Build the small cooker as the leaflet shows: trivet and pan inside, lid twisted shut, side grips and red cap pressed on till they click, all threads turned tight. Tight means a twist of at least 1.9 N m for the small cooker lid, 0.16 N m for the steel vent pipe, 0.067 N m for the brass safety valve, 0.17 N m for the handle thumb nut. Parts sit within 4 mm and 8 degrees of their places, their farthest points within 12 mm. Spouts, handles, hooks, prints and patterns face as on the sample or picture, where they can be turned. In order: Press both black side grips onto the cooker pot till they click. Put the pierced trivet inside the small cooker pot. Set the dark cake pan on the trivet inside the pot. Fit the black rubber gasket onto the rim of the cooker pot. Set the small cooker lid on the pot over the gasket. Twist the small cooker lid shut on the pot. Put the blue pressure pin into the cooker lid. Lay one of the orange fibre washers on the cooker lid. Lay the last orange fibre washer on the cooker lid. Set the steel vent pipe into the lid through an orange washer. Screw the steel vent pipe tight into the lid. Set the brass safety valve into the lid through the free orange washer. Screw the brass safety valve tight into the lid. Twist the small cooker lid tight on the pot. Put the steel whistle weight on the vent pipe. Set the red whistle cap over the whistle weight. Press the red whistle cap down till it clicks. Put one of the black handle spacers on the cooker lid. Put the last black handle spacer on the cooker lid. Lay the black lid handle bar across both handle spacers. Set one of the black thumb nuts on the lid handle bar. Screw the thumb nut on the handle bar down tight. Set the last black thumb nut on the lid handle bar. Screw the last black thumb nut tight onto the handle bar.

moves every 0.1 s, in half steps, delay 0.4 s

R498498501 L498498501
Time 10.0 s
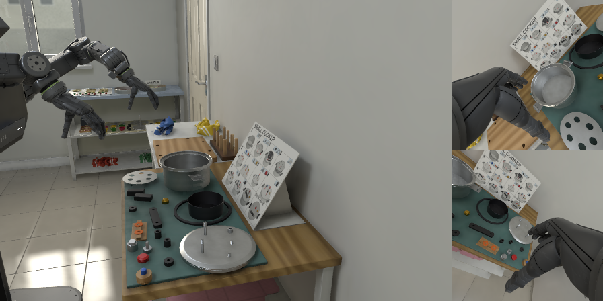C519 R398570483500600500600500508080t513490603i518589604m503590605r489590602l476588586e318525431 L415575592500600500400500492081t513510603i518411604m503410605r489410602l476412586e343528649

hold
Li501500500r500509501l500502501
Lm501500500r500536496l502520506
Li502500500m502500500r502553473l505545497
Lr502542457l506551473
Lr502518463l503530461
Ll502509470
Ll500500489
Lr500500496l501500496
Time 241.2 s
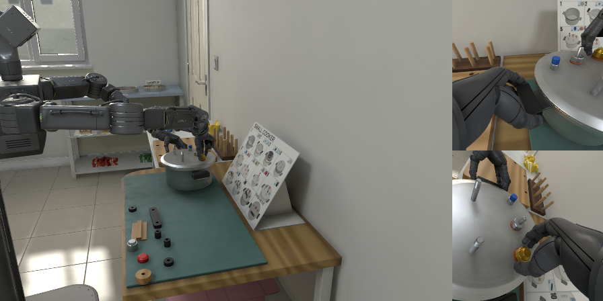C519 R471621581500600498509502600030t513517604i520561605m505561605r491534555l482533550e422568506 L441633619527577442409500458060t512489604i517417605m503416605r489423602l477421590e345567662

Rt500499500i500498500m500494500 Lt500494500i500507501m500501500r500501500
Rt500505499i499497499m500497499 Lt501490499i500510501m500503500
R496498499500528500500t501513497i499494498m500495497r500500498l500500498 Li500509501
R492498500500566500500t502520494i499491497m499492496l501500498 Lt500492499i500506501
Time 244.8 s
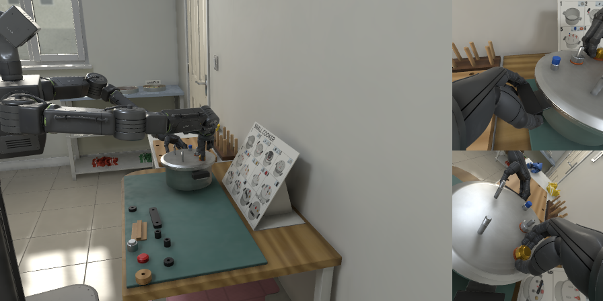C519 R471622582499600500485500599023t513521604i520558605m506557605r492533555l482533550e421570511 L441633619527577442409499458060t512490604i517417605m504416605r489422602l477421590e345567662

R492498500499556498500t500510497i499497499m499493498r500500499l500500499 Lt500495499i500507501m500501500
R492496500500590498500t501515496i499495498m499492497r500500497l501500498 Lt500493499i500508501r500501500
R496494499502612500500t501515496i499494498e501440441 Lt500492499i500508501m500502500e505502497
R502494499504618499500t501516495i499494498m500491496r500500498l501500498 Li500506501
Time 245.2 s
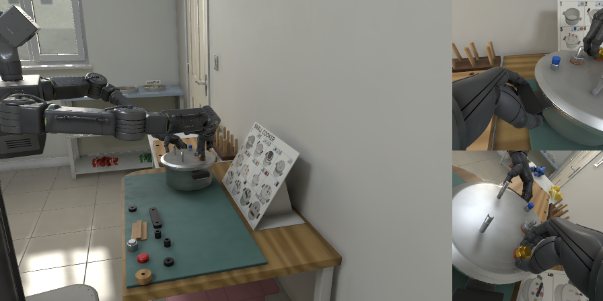C519 R471622582499600500485500599021t513522605i520555605m506556606r492533555l482533550e421570511 L441633619527577442409500458061t513490605i517416605m504416605r489422602l477421590e345567662

R504494499504620499500t501518494i499493498m500490496r500500498l500500498 Lt500494500i500505501
R504492499502620499500i499492498r500500498 Lt500496500i500504501m500500501
R500494500502626499500r500500498l500500498 Lt500497500i500503501r500499500
R494494499502634499500r500500498e493466572 Lt500498500
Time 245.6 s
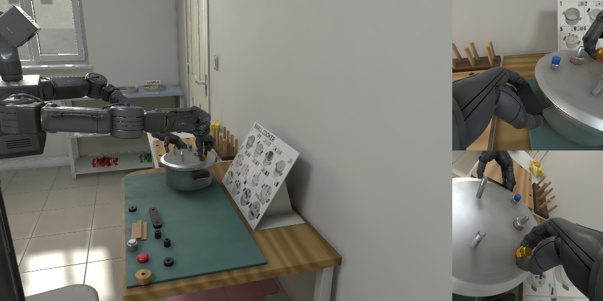C519 R471622582500600498534502594018t513524604i520554605m505555605r492533552l483533548e422561500 L441633619527577442409499458060t512489604i518417605m504416605r489423602l477421590e345567663

R492496498503640497500 Lt500495500i500506501m500501500
R490496498501642496500t500515495i499494498m500492497l500500499e487500608 Lt501490499i500509501m500502499r500501500
R494496499500642498500t500505499i500498499m500497499e480518621 Lt501484498i500511502m500504500
R497498497499638498500t500499500i500500499m500500499r500500501l500500501e469526634
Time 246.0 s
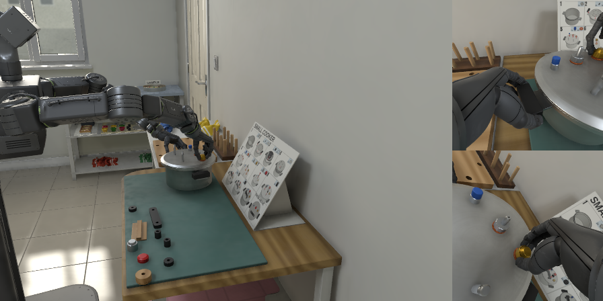C519 R471622582498600499591502540017t514524604i520554605m505555605r492533550l482533545e421552507 L441633619527577442409499458061t513490604i518416605m504416606r489422602l477421590e345567663

R498496500498600500500t500499500i500501500m500501500l500500501 Lt500488498i499508501m500502500
R496496499498550500500i499500500m499500500e478508559 Lt500491499i499507501
R494492499500478500500t500501500i500501500m500501500 Lt500494500i499505501m500501500r500499500
R492488498500418500500t500497500i500503500m500503500e515460436 Lt500495500i500504501m499500500
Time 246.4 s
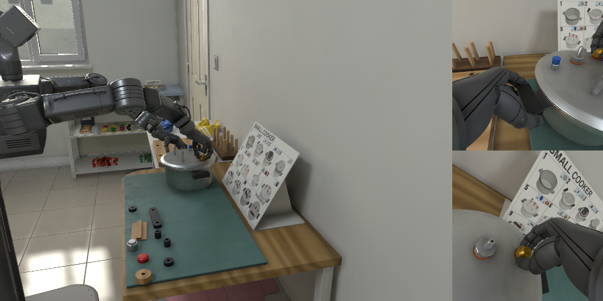C519 R471622581500600500592500461020t514522604i520555605m505555605r492533549l482533545e418552525 L441633619527577442409500458059t513489604i518417605m504417606r489423602l477421590e345567663

R493490496500380500500t500490500i500510500m500511499r500500502l500500501e525472393 Lt500496500m500499500
R497490497502364500500m500509500r500500503 Lt500497500i500504501
R502492499502358500500t499494500l500500501 Lt500494499i500507501m501501500
R506492499502358500500r500501503l500500501 Lt500490499i499510501m500503500r500501500
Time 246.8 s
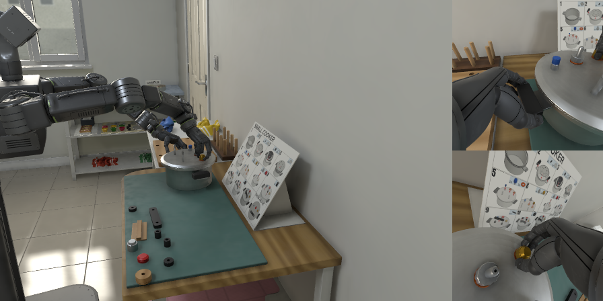C519 R471621582500600500590500457023t513521604i520557605m505557605r492533550l482533545e417550527 L441633619527577442409500458061t513490605i518417605m503416605r489422602l477421590e345567662

R504494499502364500500l500500501 Lt500487498i499511501
R500496498502370499500t500503500i500499500m500499500r500500502l501500503 Lt500489499i500508501
R496500499505376497500 Lt500491499i500506501m500501500
R492506500505376497500t500509499i500497500m500496499r499500500 Lt500494500i500505501
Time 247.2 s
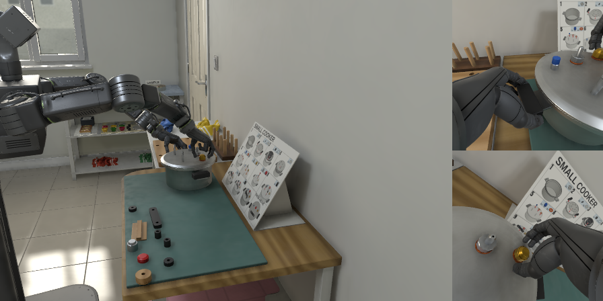C519 R471620582499600499597501525040t513513604i520566605m505566605r492533553l482533546e420550508 L441633619527577442409500458060t513490604i518417605m504416605r489422602l477421590e345567662

R492508500504378499500t500504500i500496500m500496500r499500500l500500501 Lt500496500i500504501m500501500r500499500
R499508498504380501500t500504500i500496500m500495500 Lt500497500i500504501m500499500
R500506498504398501500t500503500i500496500m500496500 Lt500497500i500503501
R499504498504434501500t500503500i500496500m500495500 Lt500496500i500506501m500501500
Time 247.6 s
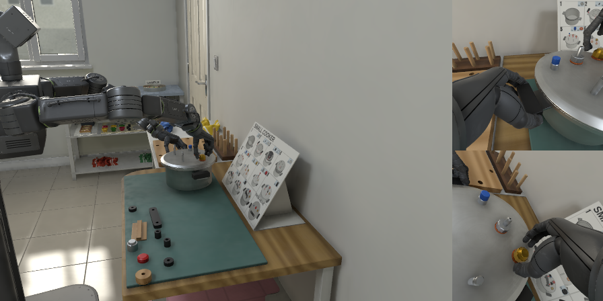C519 R471620582499600498554502584037t513515604i520565605m505565605r492533555l482533549e422559500 L441633619527577442409500458060t513489604i518417605m503416605r489423602l477421590e345567662

Rt500503500i500496500m500495500 Lt500492499i500508501m500502500r500501500
Rt500503500i500496500m500495500 Lt500487498i499510501m500503500
Rt500498500i500496500m500495500
Rt500498500i500496500m501500500 Lt500490499i500507501
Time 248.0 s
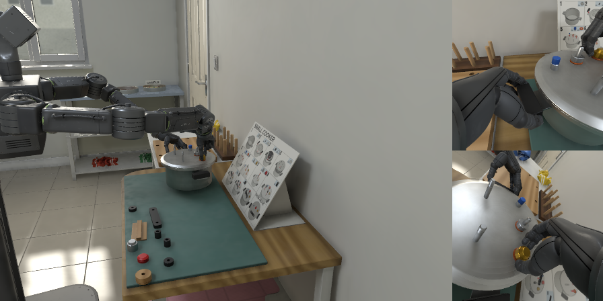C519 R471622582500600499493501600026t513521604i520560605m505559605r491533555l482533550e421570510 L441633619527577442409499458061t512490605i518417605m503415605r489422602l477421590e345567662

R496498499500504500500t500502500i499500500m500498499 Lt500494500i500505501m500501500r500499500
R494498499500530500500t501510498i499497499m500495498r500501499l500500499 Lt500496500i500504501m500500501
R492498498500562500500t501517496i499494498m499492497r500500497l500500498 Lt500497500i500503501
R494496499500586498500t501513496m500493497l501500498
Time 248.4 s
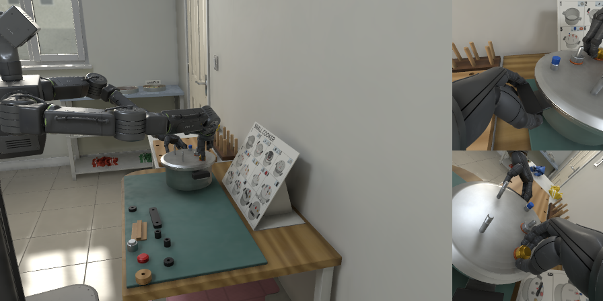C519 R471622582500600500485500599022t513521604i520556605m505555606r491533555l482533550e421570511 L441633619527577442409500458059t512489604i517417605m503416605r489423602l477421590e345567662

R496496499502596499500t502514496i499494498m500493497r500500498l501501498e504448448 Lt500495500i500506501m500501500
R498496500502600499500t503515495i499493498m500492497r500500498l501501498 Lt500491499i500509501m500502499r501501500
R500494500502602499500t503517495i499492498m500491497r500500498l500500498 Lt501485498i500512502m500504500r501502500
R500494500502602499500r500500498l500500498 Lt501485498
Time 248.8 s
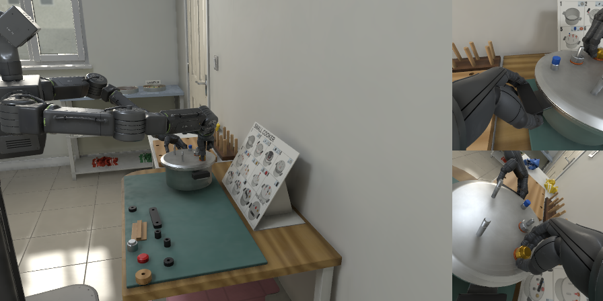C519 R471622581500600499506501600018t512524604i520555605m505554605r491534553l482533548e422568503 L441633619527577442409499458061t512490605i518417605m503416606r489422602l477421590e345567663

R500494500502602500500r500500498l500500498 Lt501488498i499508501m500503500r500501500
R498496500502602499500r500501498 Lt500491499i499507501m500502500r500499500
R496496499502604499500e497478559 Lt500494500i500505501m500501500
R494496499500604498500t502517494r500501498l500501499 Lt500495500m501500500
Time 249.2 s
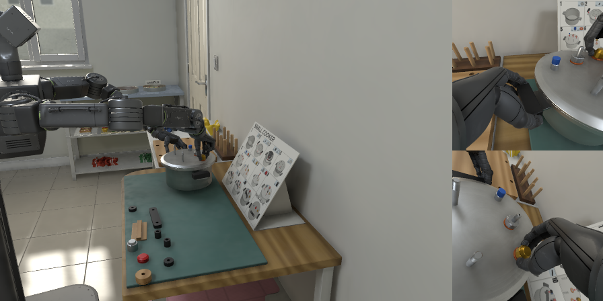C519 R471622581500600499559501580017t513524604i520555605m505554605r491534551l482533546e421557501 L441633619527577442409499458059t513489604i518417605m503417605r490423602l477421590e345567662

R494496501500604498500 Lt500496500i500504501
R494498501500604498500 Lt500497500i500503501r500499500
R494498501500604500500t501514496i499493498m499493497r500501499e485512593 Lt500494500i500506501m499501500
R494498501500602500500t501505499i500498499m500497499r500501500e477508606 Lt501490499i499509501m499502500r500501500
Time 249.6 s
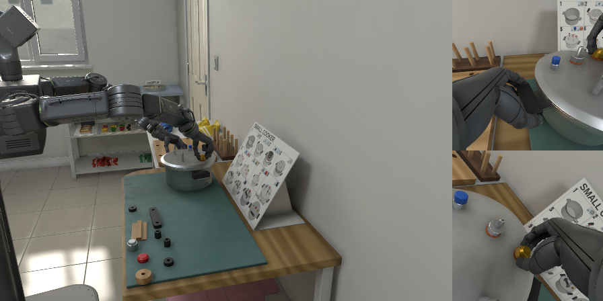C519 R471622581499600500594501534017t513524604i520555605m506553605r492534549l482534544e421552508 L441633619527577442409500458060t512490605i518417605m503416605r489423602l477421590e345567662

R498498500498598500500t500499500i500501500m500501500r500500501e471514608 Lt501485498i499512501m499504500r500502500
R498496500498572500500 Lt501486498
R496496499500534500500r500499500 Lt501489498i500508501m500503500r500499500
R494492499500474502500t501501500i500501500m500501500e502482482 Lt500492499i500506501m500501500
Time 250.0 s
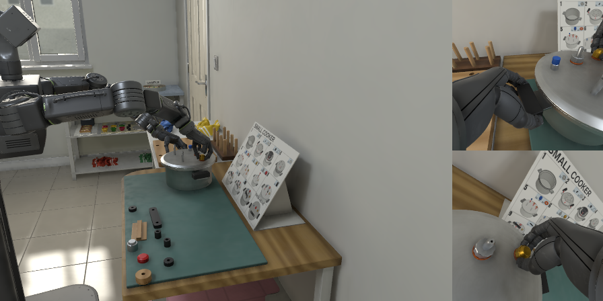C519 R471622581500600501595500468018t512524604i520555605m505554605r492535547l482535543e419553522 L441633619527577442409499458060t512490605i518417605m503416605r489422602l477421590e345567662

R492490498500418502500t501498500i500504500m500503500e516464432 Lt500494499i500505501
R494488499500380502500t501490500i500510500m500511499r500500503l500500502e521462402 Lt500495500i500504501m500500501
R497492497500364500500m500513499r500499503l500500503e520478388 Lt500496500i500503501
R503492497502360500500t500494500i500505500m500508500l500499502e517496393 Lt500497500m500499500
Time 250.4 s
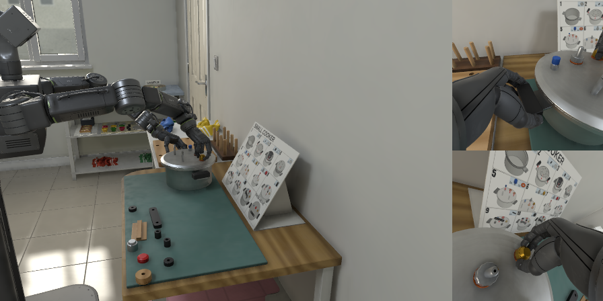C519 R471622582500600500584500446021t512522604i520556605m505556606r492534548l482535543e417553530 L441633619527577441409500458060t513489604i518417605m503417605r489423602l477421590e345567662

R504492499502360500500m500501500r500501503l501498503e512510406 Lt500496500i499505501m500500499
R502494499502364500500r500500504l501498503 Lt500493499i499508501m500502499r500501500
R500498500502372499500t500503500i500499500m500499500r500500504l501499503 Lt500488499i499510501m500503500
R496500499504376499500t500502500l500500502
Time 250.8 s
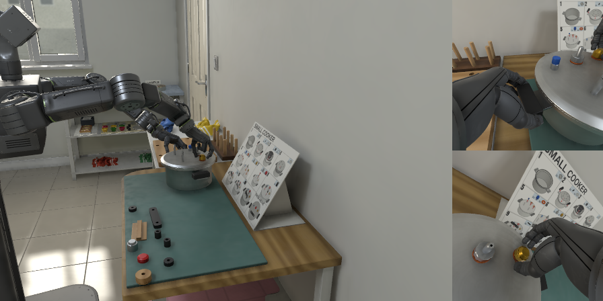C519 R471621582500600499600500505040t513513604i520565605m505567605r492534551l482534546e420548513 L441633619527577442409500458061t513490604i518416605m503416606r489422602l477421590e345567662

R492504500504378499500t500507499i499497500m500497500r499500500l500501500 Lt500491499i500507501
R492508498504378501500t500504500i500496500m500496500r500500501l500500501 Lt500494499i500505501m500501500
R499508498504380501500t500504500i500496500m500495500 Lt500495500i500504501m501500500r500499500
R500506498504398501500t500503500i500496500m500495500 Lt500496500i500504501
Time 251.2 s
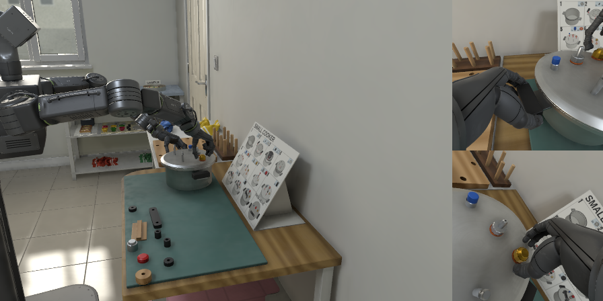C519 R471620582499600498561502579038t513514604i520565605m505567605r492534555l482532550e421554502 L441633619527577442409500458060t512489605i517418605m503416605r489423602l477421590e345567662

R498504500504434501500t500503500i500496500m500495500 Lt500497500i500503501m500499500
Rt500503500i500496500m500495500
Rt500503500i500496500m500495500 Lt500495500i500506501m500501500
Rt500498500i500496500m500495500 Lt501491499i500509501m500502500r500501500
